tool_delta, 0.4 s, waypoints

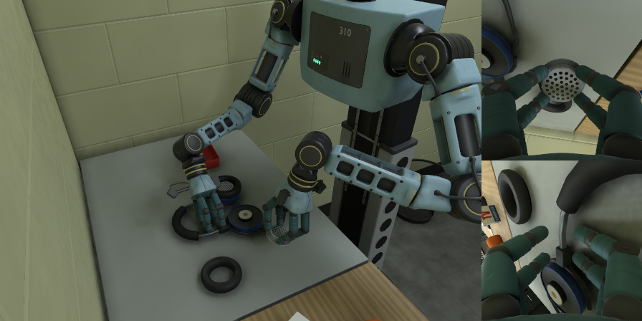R -93 678 700, 30 71 -64, -30 71 64, 27, tips 19 -22 131, 19 21 131, -19 21 131, -19 -23 131. L 74 619 615, -29 95 -8, 55 10 -83, 28, tips 19 22 130, 19 -22 130, -19 -22 130, -19 23 130. Base. Camera 705, -2 56 83, 100 3 0

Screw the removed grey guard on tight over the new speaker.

R500506506500500500487t500507501i500494500m500494500r500507501 L499429510494516481485t499486496i507525489m507525490r507474489 B500500500
